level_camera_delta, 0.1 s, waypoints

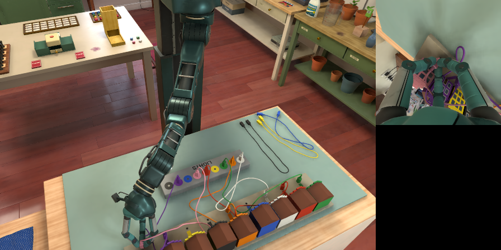R -136 810 336, 1 85 -53, 84 28 47, 6, tips 0 -14 152, 5 3 151, -12 7 153. Base. Camera 1708, 0 70 72, 100 0 0

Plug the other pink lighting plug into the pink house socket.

R500500500500500500494t500508497i492495495m510494494 B500500500
